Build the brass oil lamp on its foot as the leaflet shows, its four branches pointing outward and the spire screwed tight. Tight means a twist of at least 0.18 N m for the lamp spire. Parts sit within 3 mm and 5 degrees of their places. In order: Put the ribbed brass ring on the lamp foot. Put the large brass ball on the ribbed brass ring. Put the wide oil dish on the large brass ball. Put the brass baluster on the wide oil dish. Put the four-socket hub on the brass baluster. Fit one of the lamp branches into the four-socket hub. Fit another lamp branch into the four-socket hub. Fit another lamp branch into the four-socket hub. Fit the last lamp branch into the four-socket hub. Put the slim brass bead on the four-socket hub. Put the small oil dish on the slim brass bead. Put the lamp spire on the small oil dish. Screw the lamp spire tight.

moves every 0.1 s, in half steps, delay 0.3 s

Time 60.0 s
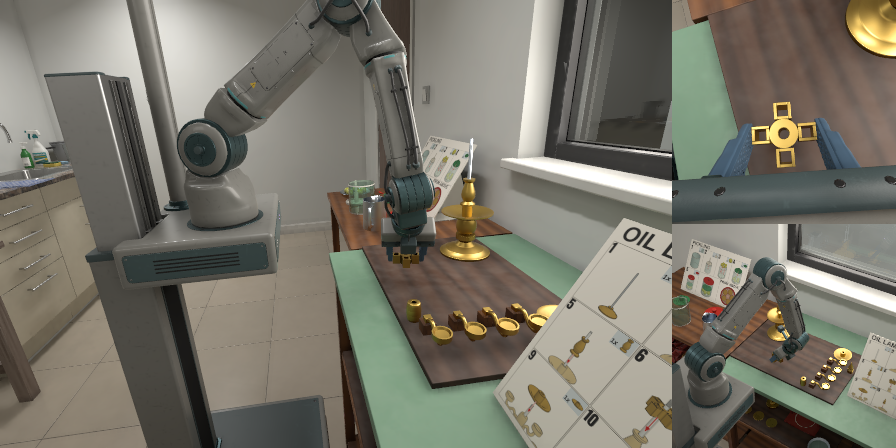C520 R541584440508582557599499488061e509455425

R544380540502488500500
R540378539500486500500
R537380542500484500500
R539382543500484500500
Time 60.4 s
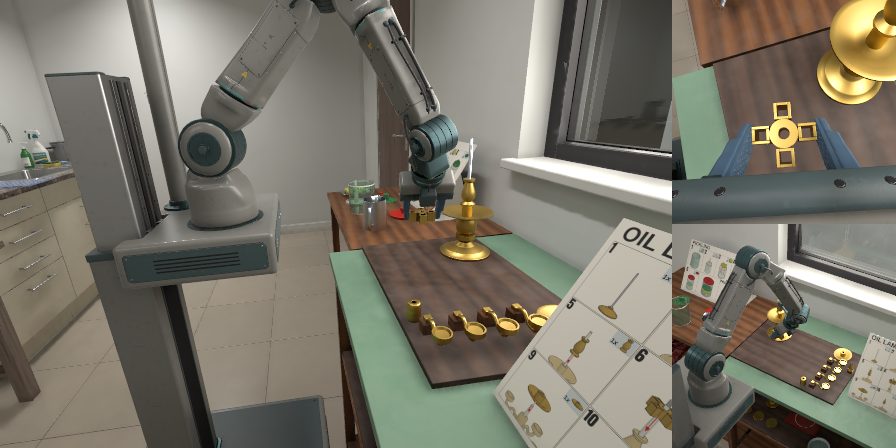C520 R551561448506582557600499491061e498443434

R547386545502486500500
R556392549502486500500
R571410555500486500500
R585432563500488500500e547538528
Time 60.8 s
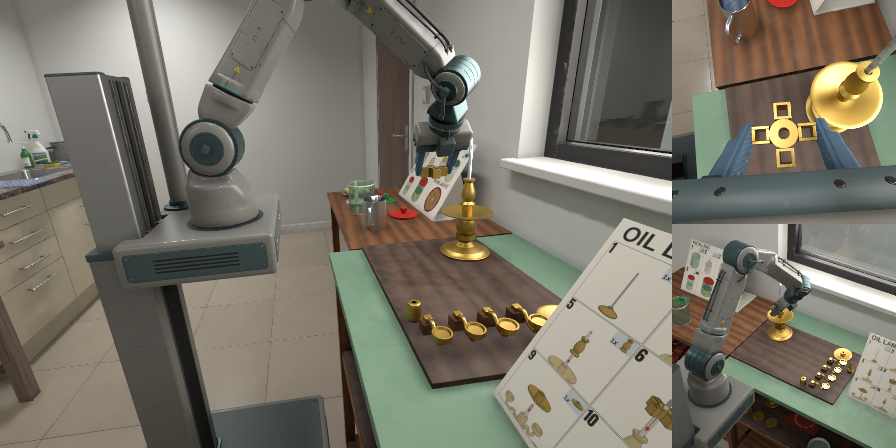C520 R559537456499582557600499502061e490437439

R592464562e561552528
R585492554502498499500e562556524
R560514534
R533524517
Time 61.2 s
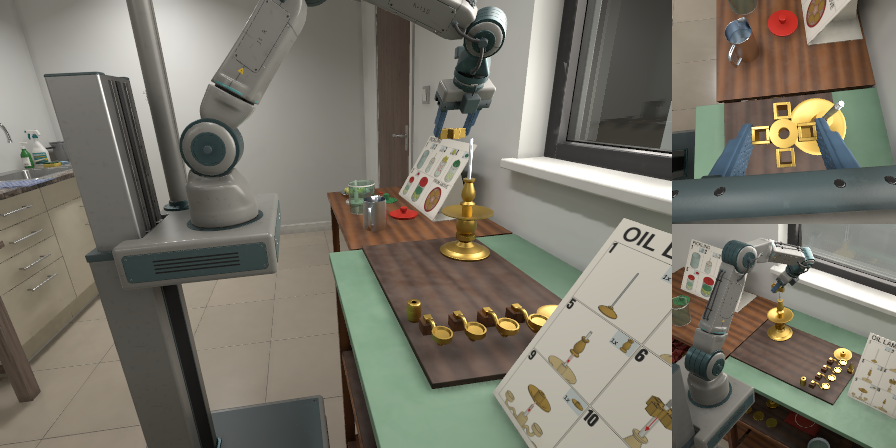C520 R573518467494583556599500512061e494440443

R513518505
R504506501
hold
hold
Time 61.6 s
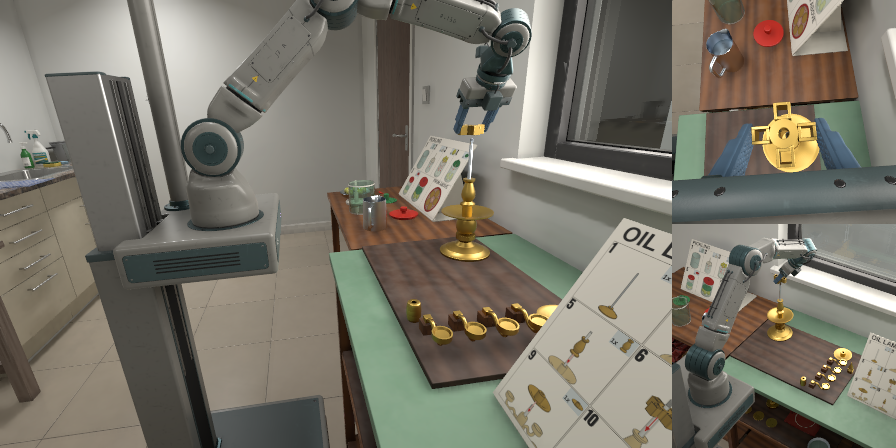C520 R586519475493582557599500513061e504449446

hold
R498502500
R498508500
R500510500
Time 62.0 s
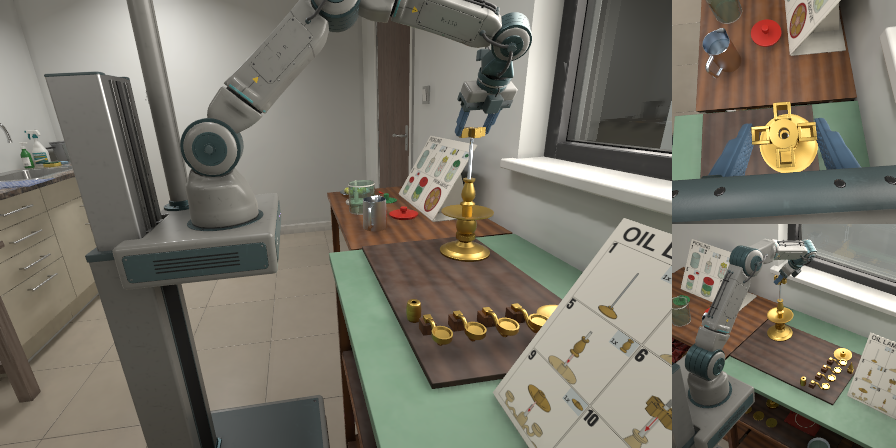C520 R586520475494582557599499512061e505450446

R500512498
R500510498
R498510500
hold
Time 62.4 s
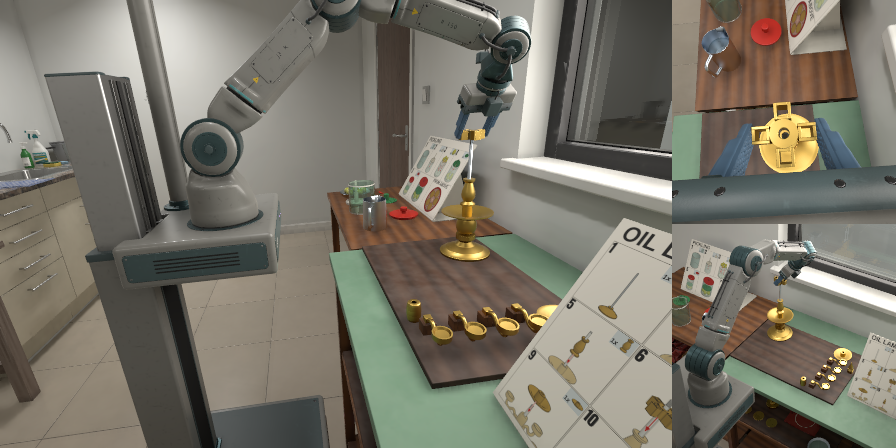C520 R586521475494582557599499512061e505450446

hold
hold
hold
hold
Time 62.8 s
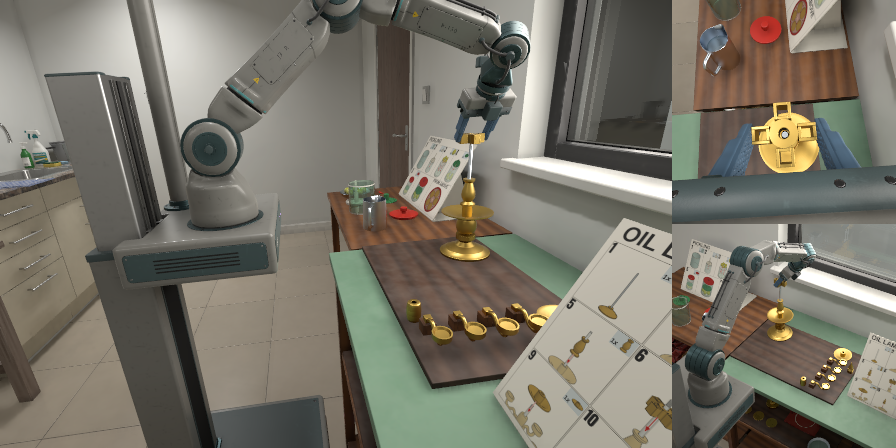C520 R586523475494582557599499512061e506451446

R500524498
R500552498
R500578498
R500586500
R500576500
R499560498
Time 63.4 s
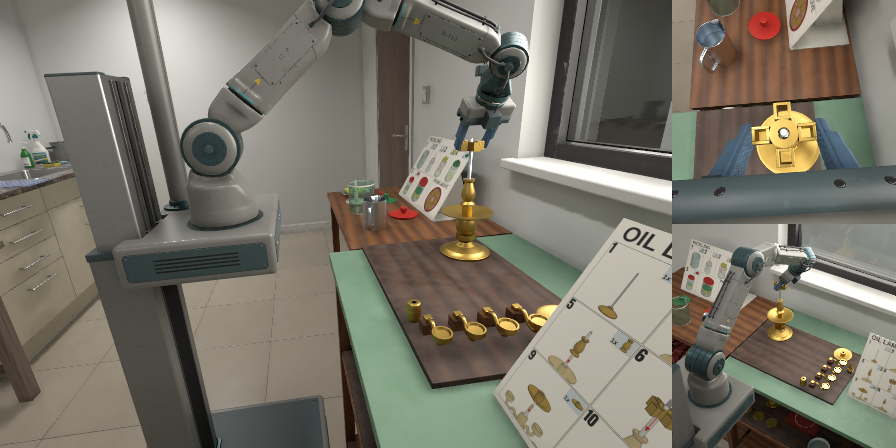C520 R586530475494582557599499512061e507452446

R500536498
R498520500500500500514
R500508500
hold
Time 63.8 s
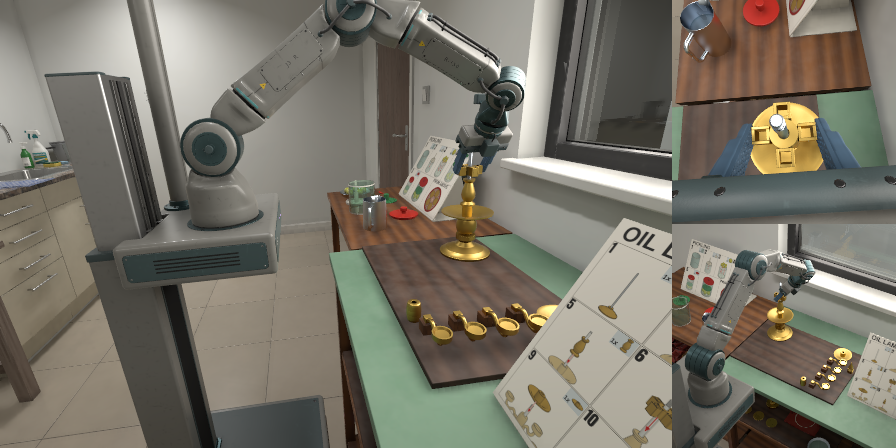C520 R586545475494582557599499512061e511457446

hold
hold
hold
R501482488
R502466474
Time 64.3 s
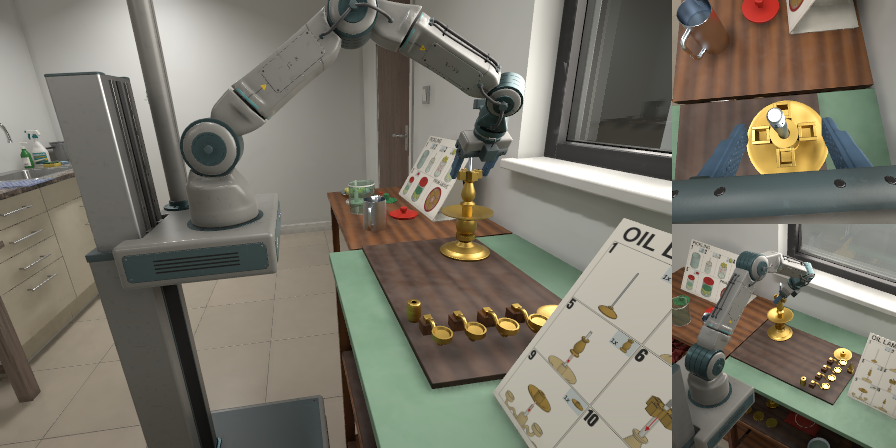C520 R586547475494582557599499512075e512458446

R503472464
R501496457498500500496
R498526434496500499500
R496546408492500500490
R494560385486500499500
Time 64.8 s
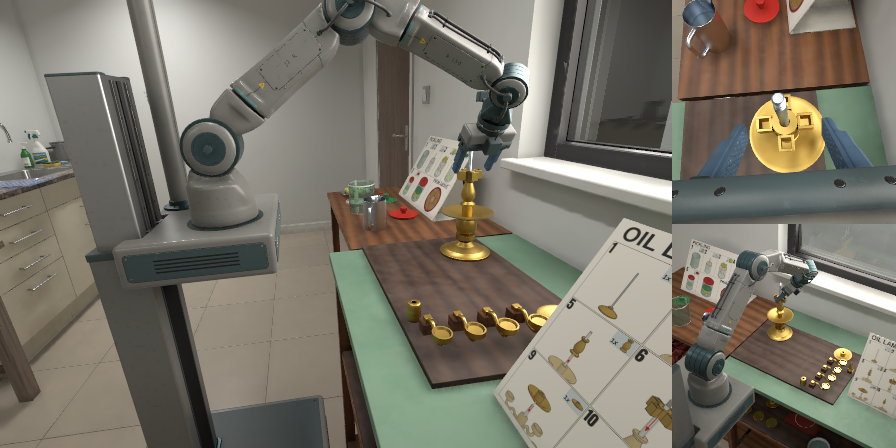C520 R587542470494582557599499512075e511457444

R496566377482500498492
R494568375480500497500
R495568373478500497491
R494570375478500497500e520532476
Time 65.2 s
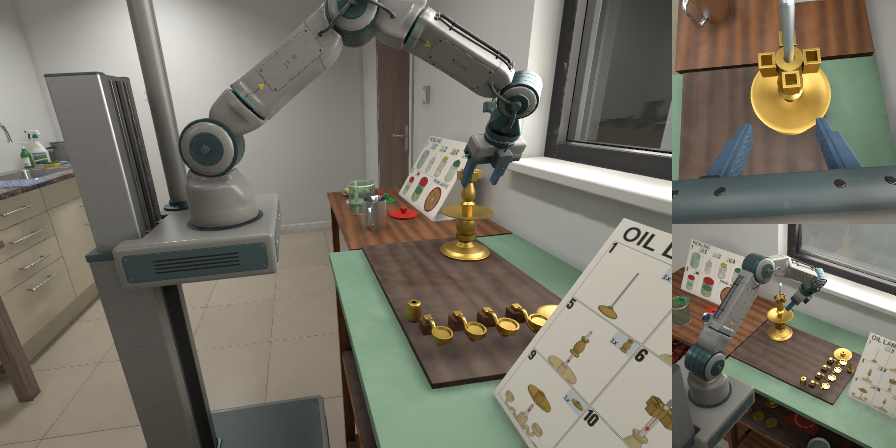C520 R586550453494585552599499512063e513459439

R496572375478500497492
R496572375478500499500
R497568373478500497496
R497566382482500498500
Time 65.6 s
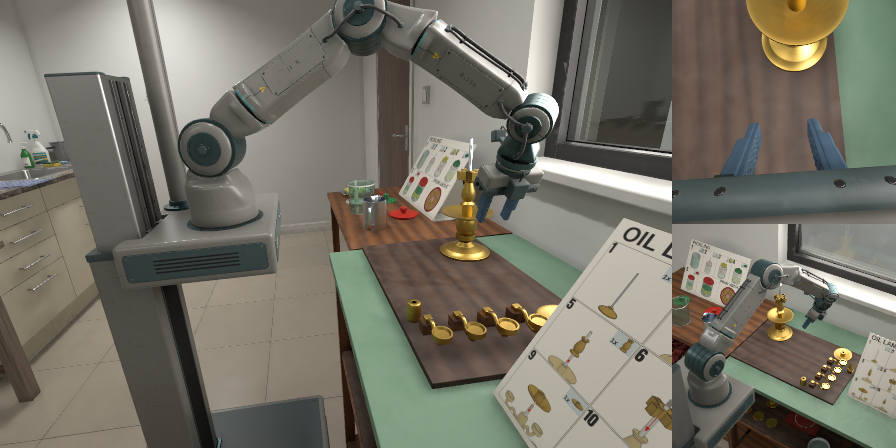C520 R584564428496592540599499512046e517464432

R497562396486500499500
R500552426490500498500
R501538457
R500520485
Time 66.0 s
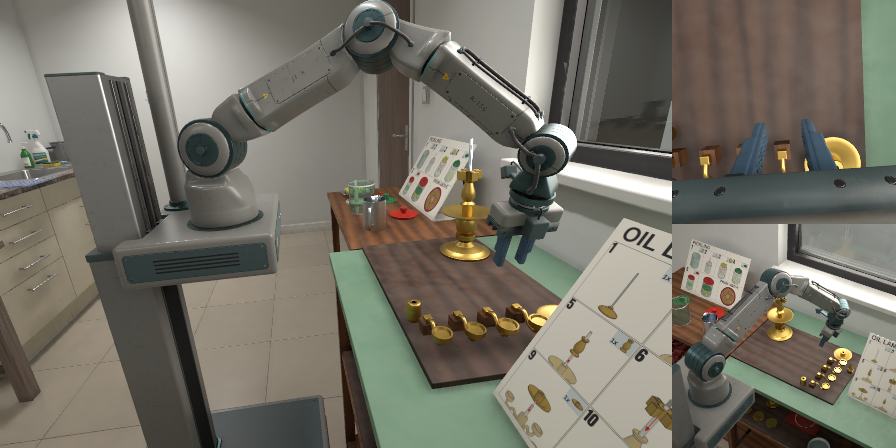C520 R583578403497596526599499513034e521473424

R499508496
hold
hold
R500524502
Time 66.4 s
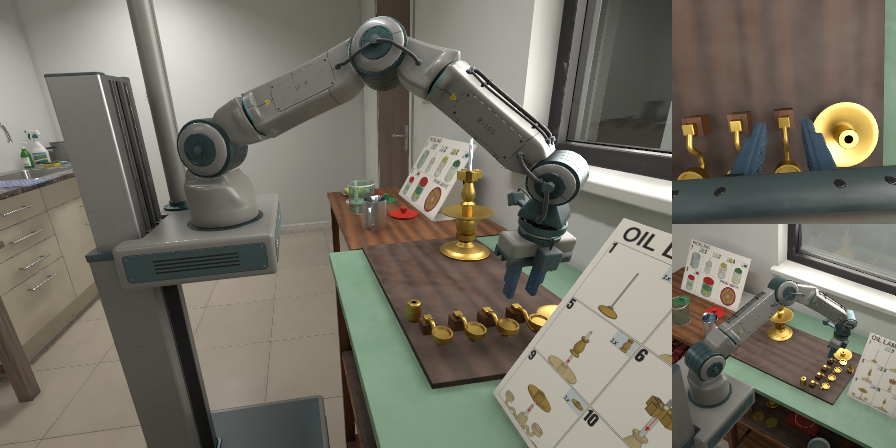C520 R583587392498597522599499513034e524480419

R500544502
R500544502
R500522500
R500506500
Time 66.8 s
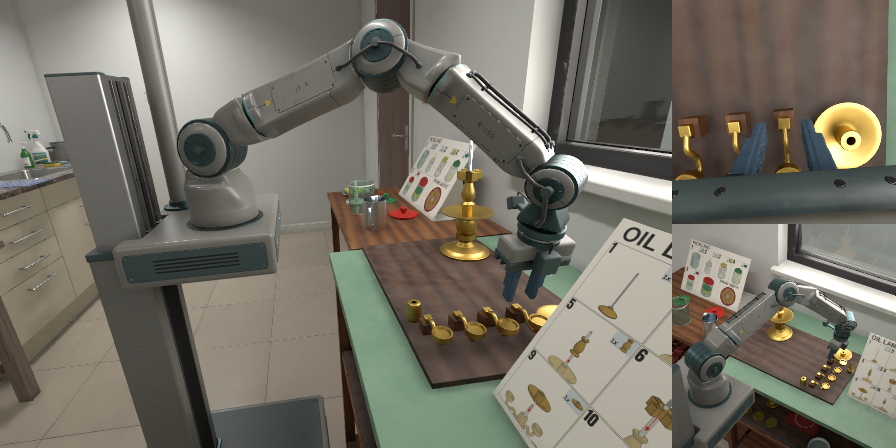C520 R583590392498597522599499513034e524481419

hold
hold
R500500502500500502466
hold
hold
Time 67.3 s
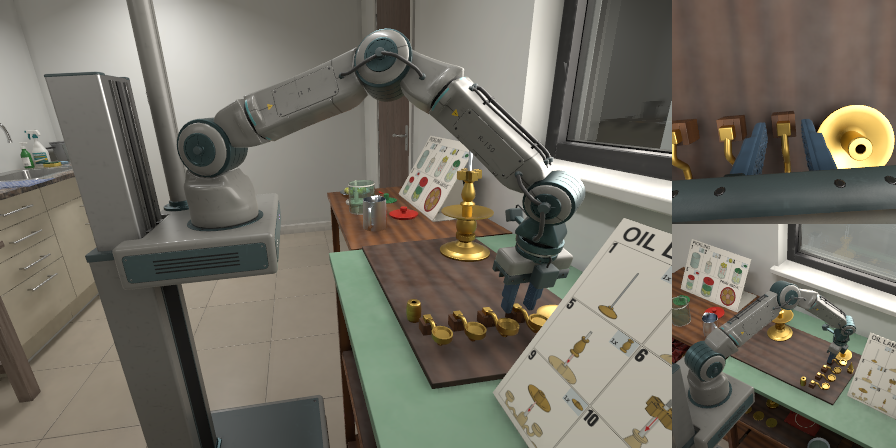C520 R583594392498597522599499513034e525485418

R500502500
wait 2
R500480498
R500462500
R502452509
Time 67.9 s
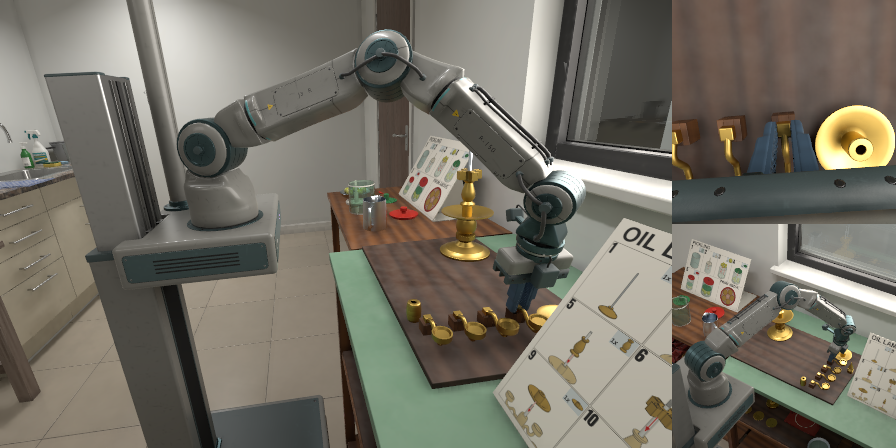C520 R583594392498598522599500513013e525485418

R500456525499500498500
R501450552
R502436575498500500500
R503424594
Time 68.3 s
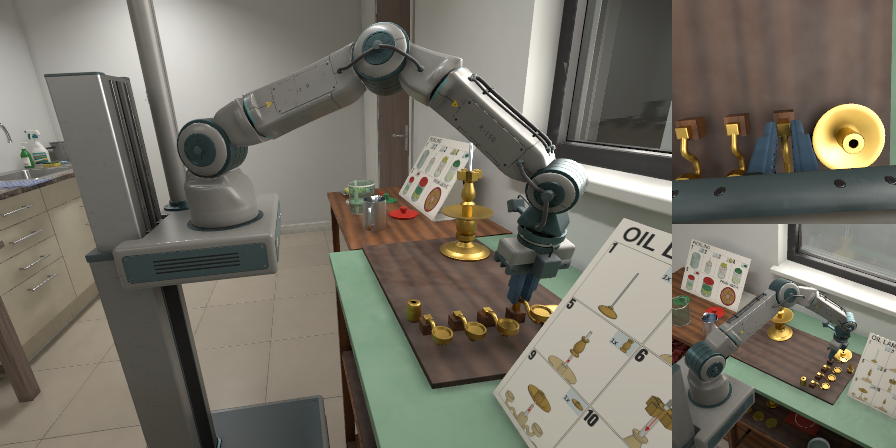C520 R583590392497597522599500513013e524481419

R503418602498500501500
R505414602
R506412600498500500500
R506410598496500499500e463454565
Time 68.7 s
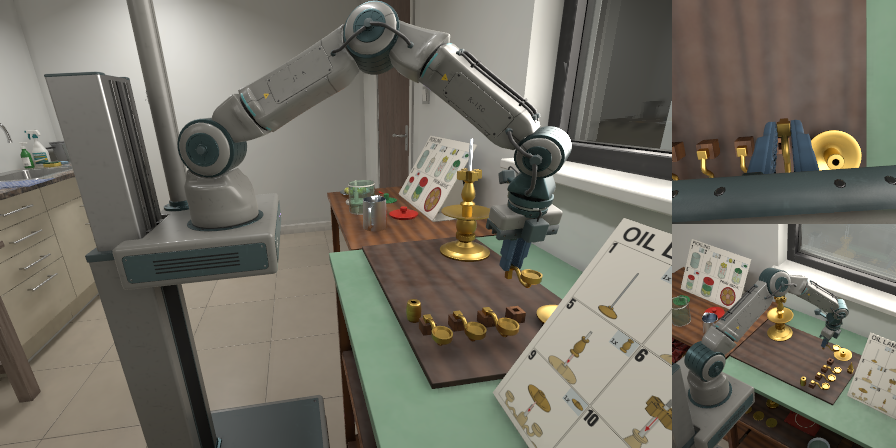C520 R584577406498598521599499513013e520470429

R507408597e464460563
R506412600
R505420604498500500500
R505430611
